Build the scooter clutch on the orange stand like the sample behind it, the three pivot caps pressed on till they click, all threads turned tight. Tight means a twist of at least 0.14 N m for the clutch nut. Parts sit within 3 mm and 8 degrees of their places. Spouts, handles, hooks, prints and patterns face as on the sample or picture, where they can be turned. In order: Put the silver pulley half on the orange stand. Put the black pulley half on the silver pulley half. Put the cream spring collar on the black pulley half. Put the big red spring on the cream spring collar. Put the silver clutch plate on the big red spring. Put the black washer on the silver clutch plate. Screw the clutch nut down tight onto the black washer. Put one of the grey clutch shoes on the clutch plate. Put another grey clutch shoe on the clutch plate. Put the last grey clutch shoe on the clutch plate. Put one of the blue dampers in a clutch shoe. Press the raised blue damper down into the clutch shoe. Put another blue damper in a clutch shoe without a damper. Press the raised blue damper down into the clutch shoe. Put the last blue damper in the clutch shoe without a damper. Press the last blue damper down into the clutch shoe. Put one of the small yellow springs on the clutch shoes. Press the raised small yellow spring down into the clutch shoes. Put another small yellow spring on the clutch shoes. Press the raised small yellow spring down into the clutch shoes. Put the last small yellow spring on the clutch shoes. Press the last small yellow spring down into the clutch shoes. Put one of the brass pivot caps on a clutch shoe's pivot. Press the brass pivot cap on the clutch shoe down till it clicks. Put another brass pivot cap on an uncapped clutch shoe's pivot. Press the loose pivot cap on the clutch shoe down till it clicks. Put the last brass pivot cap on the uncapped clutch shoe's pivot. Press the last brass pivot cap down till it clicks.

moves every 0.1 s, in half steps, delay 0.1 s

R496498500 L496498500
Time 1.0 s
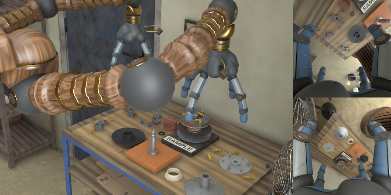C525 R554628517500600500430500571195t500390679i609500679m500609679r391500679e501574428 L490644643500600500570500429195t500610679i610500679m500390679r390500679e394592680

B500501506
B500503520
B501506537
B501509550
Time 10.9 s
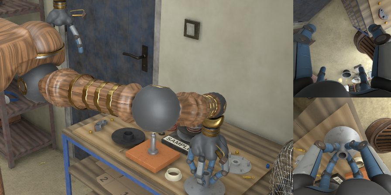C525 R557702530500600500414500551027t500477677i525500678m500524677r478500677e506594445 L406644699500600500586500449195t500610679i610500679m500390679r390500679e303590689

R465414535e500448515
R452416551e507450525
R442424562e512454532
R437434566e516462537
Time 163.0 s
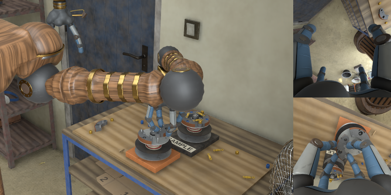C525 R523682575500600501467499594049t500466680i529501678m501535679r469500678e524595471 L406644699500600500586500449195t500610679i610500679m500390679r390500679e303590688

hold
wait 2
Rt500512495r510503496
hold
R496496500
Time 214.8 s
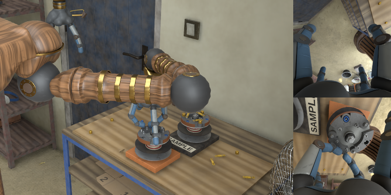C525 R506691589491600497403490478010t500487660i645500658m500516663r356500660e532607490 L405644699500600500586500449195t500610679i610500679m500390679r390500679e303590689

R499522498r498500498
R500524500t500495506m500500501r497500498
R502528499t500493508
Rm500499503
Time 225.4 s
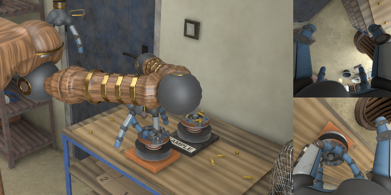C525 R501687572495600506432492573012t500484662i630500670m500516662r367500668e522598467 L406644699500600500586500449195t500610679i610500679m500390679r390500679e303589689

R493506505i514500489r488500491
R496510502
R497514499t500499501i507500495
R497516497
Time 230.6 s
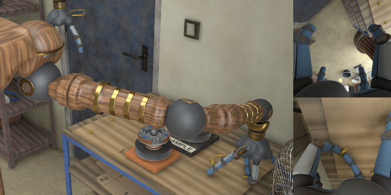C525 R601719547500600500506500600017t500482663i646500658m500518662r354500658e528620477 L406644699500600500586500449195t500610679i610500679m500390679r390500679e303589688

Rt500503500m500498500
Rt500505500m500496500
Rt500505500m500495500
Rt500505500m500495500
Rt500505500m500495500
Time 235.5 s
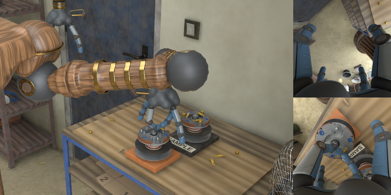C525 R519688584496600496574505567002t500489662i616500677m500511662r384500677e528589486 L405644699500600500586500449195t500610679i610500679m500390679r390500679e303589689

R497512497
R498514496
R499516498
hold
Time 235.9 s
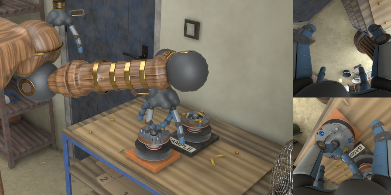C525 R519689584497600497574505567002t500489661i616500677m500511662r384500677e529590486 L405644699500600500586500449195t500610679i610500679m500390679r390500679e303589689

hold
R498506496t500509495i502500499m500488492r499500499e502500504
R498500496r498500499e501496502
R498498496t500503498i501500500m500495497r499500500e501496502
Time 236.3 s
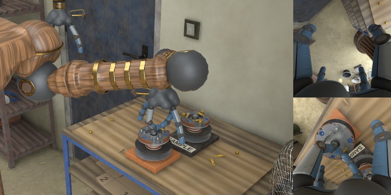C525 R519689584496600497574505567002t500490662i617500677m500511662r383500677e528589486 L406644699500600500586500449195t500610679i610500679m500390679r390500679e303589689

Rt500499499i499500500m500500499r501500501
Rt500498499m500501499
Rt500497500m500502500
Rt500497500m500503500
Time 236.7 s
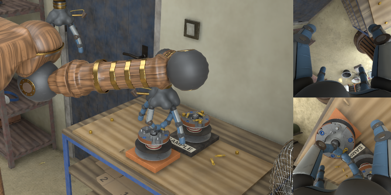C525 R519689583496600496574505567004t500488661i616500677m500512661r384500677e528588486 L406644699500600500586500449195t500610679i610500679m500390679r390500679e303589688

hold
hold
hold
R498492501t500499501
R498486501
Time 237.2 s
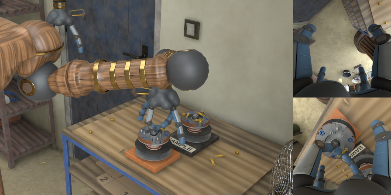C525 R519688583496600496574505567009t500486661i616500677m500514661r384500677e528588486 L406644699500600500586500449195t500610679i610500679m500390679r390500679e303589688

R502484504t500499501i512500494m500501501r488500493
R506488508t500499501i517500491r483500490
R509494511i517500490r483500490
R509500511i516500489m500501501r484500489
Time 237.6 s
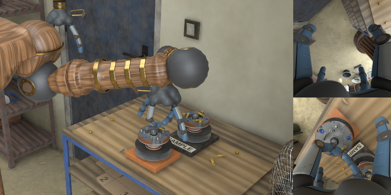C525 R521686585496600496574505567010t500485662i630500669m500515662r370500669e528588487 L406644699500600500586500449195t500610679i610500679m500390679r390500679e303589688

R505504507i514500490r486500490
R498506501i511500492r489500491
R496510500502500499500i506500495
R495512498t500499501
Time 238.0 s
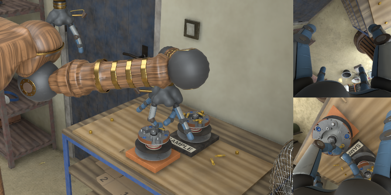C525 R522688586496600497574505567010t500485661i645500659m500515663r357500661e529589488 L406644699500600500586500449195t500610679i610500679m500390679r390500679e303589688

R497516497r495500496
R497520499t500497503i503500497r495500496
R499522498t500496505i505500496
R499524498t500495507
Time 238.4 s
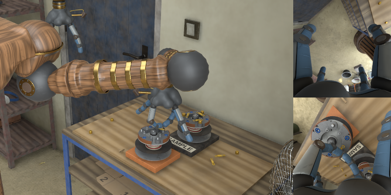C525 R521689586496600497574505567008t500488657i643500660m500515663r355500659e529590488 L405644699500600500586500449195t500610679i610500679m500390679r390500679e303589689

Rt500493508i503500497
Rt500492509
Rt500491510m500501500
Rt500490511
Rt500489512
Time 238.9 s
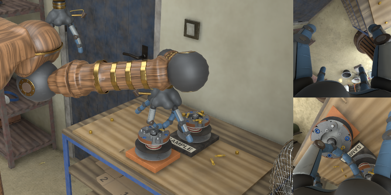C525 R521690586496600496574505567008t500488657i646500657m500516663r354500658e530591488 L405644699500600500586500449195t500610679i610500679m500390679r390500679e303589689

R500518496t500488513
R498520496t500488514
R498522494t500487514
Rt500486515
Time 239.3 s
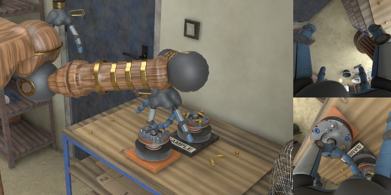C525 R521690586496600496574506567009t500488658i646500657m500516663r354500658e529591488 L405644699500600500586500449195t500610679i610500679m500390679r390500679e303589689

R498522494t500484515
Rt500483516
Rt500482516
Rt500481517
Rt500480517
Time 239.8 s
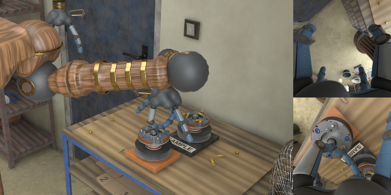C525 R521689586496600496574505567009t500488659i646500657m500516663r354500658e529591488 L405644699500600500586500449195t500610679i610500679m500390679r390500679e303589689

R498524496t500479517
R501524497t500478517
R502526499t500478517e504508509
R502528499t500478516
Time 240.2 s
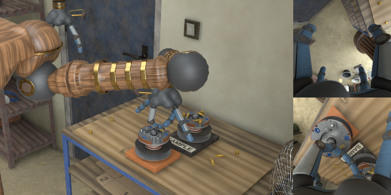C525 R521689586496600496574506567010t500486661i646500657m500516663r354500658e529590489 L405644699500600500586500449195t500610679i610500679m500390679r390500679e303589689

R501528497t500478516
hold
hold
Rt500479515
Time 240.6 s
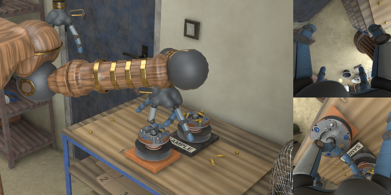C525 R522689587496600496574506567012t500485662i646500657m500516663r354500658e530590489 L405644699500600500586500449195t500610679i610500679m500390679r390500679e303589689

R498526496
R498516496
R502504495501498497500t500477514m500502500
R518486492501488497500
R539472490504478498500
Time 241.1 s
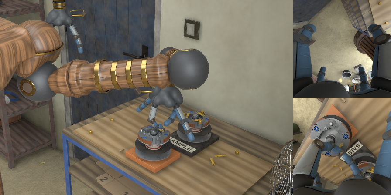C525 R523687587496600496573506568021t500477667i646500657m500517663r354500658e529589489 L406644699500600500586500449195t500610679i610500679m500390679r390500679e303589688

R564468488504464498500t500490505
R590472486504452498500t500501499e498502490
R608482484504444498500t500512494e501508497
R607496491504442498500t500517490e507524506
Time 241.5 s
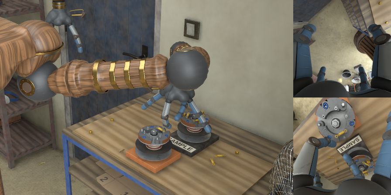C525 R539681585497600498550504587034t500464674i646500657m500518663r354500658e528589485 L405644699500600500586500449195t500610679i610500679m500390679r390500679e303589688

R602508495503444497500t500515491e511530515
R598516495502446495500t500509493e512534517
R593528495502448495500e512542519
R591542494503450497500e514544527
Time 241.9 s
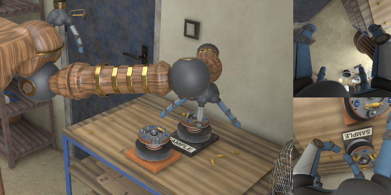C525 R562684584498600499509501600017t500481663i646500657m500518663r354500658e530597487 L406644699500600500586500449195t500610679i610500679m500390679r390500679e303589688

R580560494503456497500
R567572495502462495500
R549578497500472496500
R528574499500484496500e508546525
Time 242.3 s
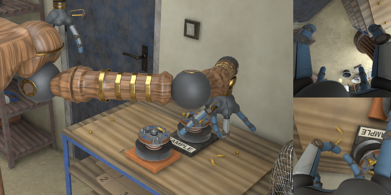C525 R578696583499600500479499598017t500482663i646500657m500518663r354500658e532606491 L406644699500600500586500449195t500610679i610500679m500390679r390500679e303589688

R511560500500492496500e505530517
R502542499
R497522499
hold
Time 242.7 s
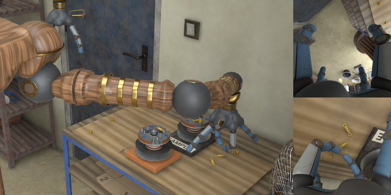C525 R582710583500600500471500596017t500482663i646500657m500518663r354500658e533614493 L406644699500600500586500449195t500610679i610500679m500390679r390500679e303589688

R497498499
hold
R497500499
R493506499
R489512496
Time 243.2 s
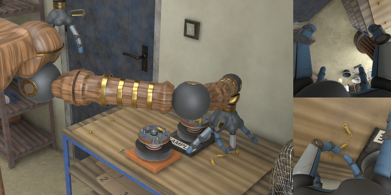C525 R582711583500600500471500596017t500482663i646500657m500518663r354500658e533614493 L406644699500600500586500449195t500610679i610500679m500390679r390500679e303589688

R489524494
R489532496
R493528499
R496518500500500500500
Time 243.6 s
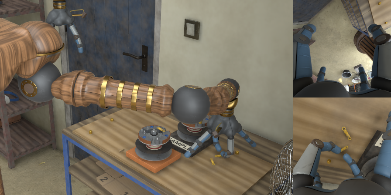C525 R581716582500600500471500596017t500482663i646500657m500518663r354500658e533617493 L406644699500600500586500449195t500610679i610500679m500390679r390500679e303589688

hold
R497500499
Rt500502500m500497500
Rt500505500m500495500
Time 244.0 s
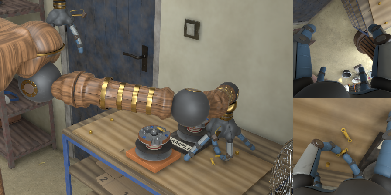C525 R581719582500600500471500596016t500482663i646500657m500518663r354500658e533619493 L406644699500600500586500449195t500610679i610500679m500390679r390500679e303589688

hold
Rt500505500m500495500
Rt500505500m500495500
Rt500505500m500495500
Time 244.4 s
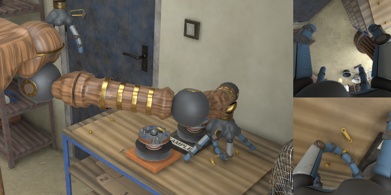C525 R581719582500600500471500596004t500488663i646500657m500512663r354500658e533619493 L406644699500600500586500449195t500610679i610500679m500390679r390500679e303589688

Rt500500499m500499499
Rt500502497i497500502m500495495r501500501
Ri493500506r504500503
Rt500503498i493500506m500495496r505500505
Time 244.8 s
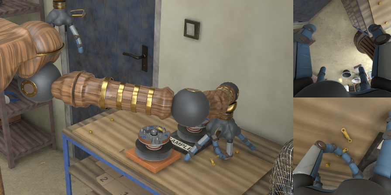C525 R581719582500600500471500596002t500489662i643500659m500511662r356500659e533619493 L406644699500600500586500449195t500610679i610500679m500390679r390500679e303589688

Ri494500505m500495497r506500505
Rt500504498i492500506m500494497r508500506
Ri492500506m500493496r508500506
R497496499t500505497i492500505m500492495r508500506
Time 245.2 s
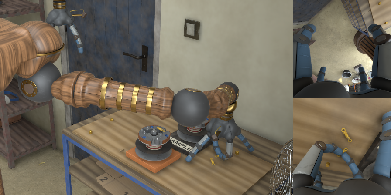C525 R581718582500600500471500596002t500489662i635500666m500511663r364500666e533619493 L406644699500600500586500449195t500610679i610500679m500390679r390500679e303589688

R497488499i492500505r508500505
R497476499t500506496i492500505m500492494r507500504e502482506
R494454501500498500500t500506495i492500505m500491493r506500503
R489432500500496500500t500507495i492500505m500490493r507500504
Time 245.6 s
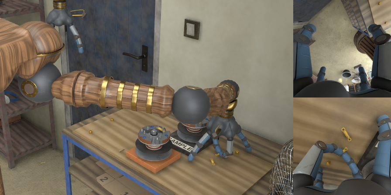C525 R580713582500600500471500596002t500489663i627500671m500511663r373500671e533615492 L406644699500600500586500449195t500610679i610500679m500390679r390500679e303590688

R475418498500492500500i492500504r508500504
R460412498500486500500i494500503r508500504e496450485
R443416498500480500500i495500502r506500503e494444485
R429424498499476498500
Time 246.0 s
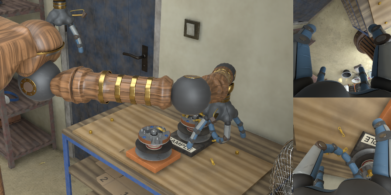C525 R574697582501600500463500593002t500490663i619500675m500511663r381500675e532607489 L406643699500600500586500449195t500610679i610500679m500390679r390500679e303589689

R416440497497472499500i497500501r503500501
R412444498498470501500
R405458497498468501500e490472482
R401466497498466501500e492470491
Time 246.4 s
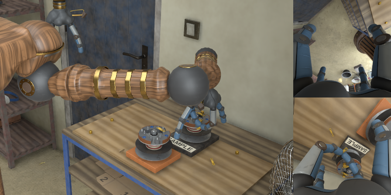C525 R554683581503600500442502581002t500490663i616500677m500511663r385500677e528596481 L406644699500600500586500449195t500610679i610500679m500390679r390500679e303589688

R399476498498464501500e494478496
R400482499498464501500e497486497
R399488498498464501500e499492503
R399494498498466501500e501494508
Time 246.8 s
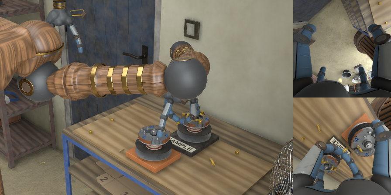C525 R532679581504600499422504562002t500490663i616500677m500511663r385500677e526591479 L406644699500600500586500449195t500610679i610500679m500390679r390500679e303589688

R399502498498466501500e504498509
R402510499498466501500e507500517
R412518498498470501500
R428524498498474501500
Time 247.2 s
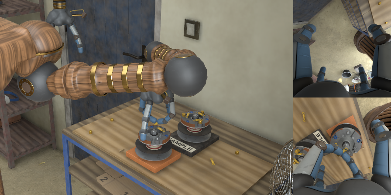C525 R511682580505600499409505541002t500490663i616500677m500511663r385500677e527590481 L406644699500600500586500449195t500610679i610500679m500390679r390500679e303589688

R452526499498484501500
R475524498498492501500
R488514498
hold
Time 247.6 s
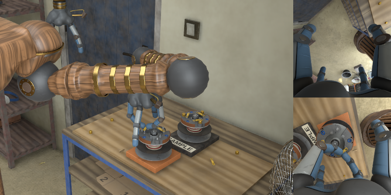C525 R505687580505600498406506533002t500490663i616500677m500511663r385500677e529593484 L406644699500600500586500449195t500610679i610500679m500390679r390500679e303589688

hold
hold
hold
R500500500500502500500
R501500502502504499500
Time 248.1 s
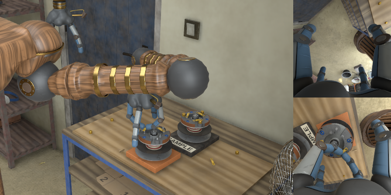C525 R505687580505600498406505533002t500490663i616500677m500511663r385500677e529593484 L406644699500600500586500449195t500610679i610500679m500390679r390500679e303589688

R501500502502506499500
R501500502500506500500
R501500502500506500500
R498504501
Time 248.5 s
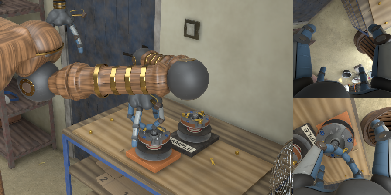C525 R505687581505600498407505537002t500490663i616500677m500511663r385500677e529594484 L406644699500600500586500449195t500610679i610500679m500390679r390500679e303589688

R497510499502502499500
R497510499
R497510499
R497510499
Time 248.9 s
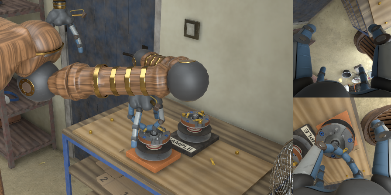C525 R506688581505600499408505539002t500489662i616500677m500511663r385500677e529595484 L405644699500600500586500449195t500610679i610500679m500390679r390500679e303589689

hold
hold
R497504499t500508495i502500500m499487491r498500499
R497500499t500508494i503500499m500487490r497500499
Rt500503498i501500500m500495497r499500500
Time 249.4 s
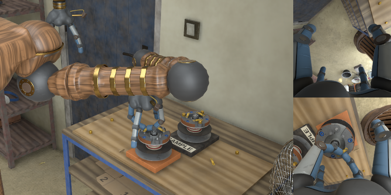C525 R506688581505600499408505539002t500489662i618500676m500511663r383500676e529595484 L406644699500600500586500449195t500610679i610500679m500390679r390500679e303589689

Rt500499500i498500500m500501500r501500501
Rt500498500
Rt500497500m500503500
Rt500497500m500504500r501500500
Rt500497500m500505501
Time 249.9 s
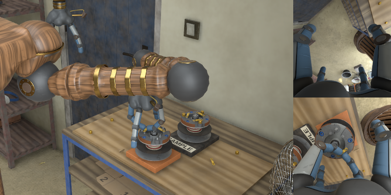C525 R505689581505600499408505539005t500487662i616500676m500512662r384500677e529595484 L406644699500600500586500449195t500610679i610500679m500390679r390500679e303589688

Rt500497500
R499496498m500504501
R499492498t500498501
R496490500t500500501m500501501
